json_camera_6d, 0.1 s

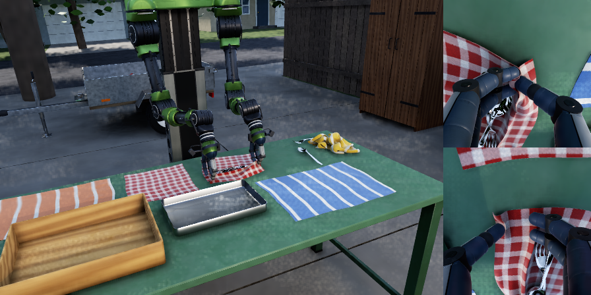R -46 111 1404, 4 91 41, -38 -37 85, 30, tips 0 -24 145, 12 23 147, -12 23 147. L 162 60 1473, 7 94 34, 38 29 -88, 0, tips 0 5 143, 12 -6 145, -12 -7 145. Base. Camera 673, -5 -92 -39
{"right": {"position": [-0.046, 0.111, 1.404], "rotation": [-0.923, 0.190, -0.333, -0.382, -0.367, 0.848], "gripper": 0.030, "thumb": [0.000, -0.024, 0.145], "index": [0.012, 0.023, 0.147], "middle": [-0.012, 0.023, 0.147]}, "left": {"position": [0.162, 0.060, 1.473], "rotation": [0.923, -0.191, 0.333, 0.378, 0.295, -0.878], "gripper": 0.000, "thumb": [0.000, 0.005, 0.143], "index": [0.012, -0.006, 0.145], "middle": [-0.012, -0.007, 0.145]}, "base": [0.000, 0.000, 0.000]}

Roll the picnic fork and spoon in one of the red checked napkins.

{"right": {"position": [-0.045, 0.121, 1.408], "rotation": [-0.923, 0.190, -0.334, -0.382, -0.366, 0.849], "gripper": 0.030, "thumb": [0.000, -0.023, 0.145], "index": [0.012, 0.022, 0.147], "middle": [-0.012, 0.022, 0.147]}, "left": {"position": [0.162, 0.059, 1.473], "rotation": [0.923, -0.191, 0.333, 0.378, 0.295, -0.878], "gripper": 0.000, "thumb": [0.000, -0.003, 0.138], "index": [0.012, 0.001, 0.142], "middle": [-0.012, 0.000, 0.141]}, "base": [0.000, 0.000, 0.000]}
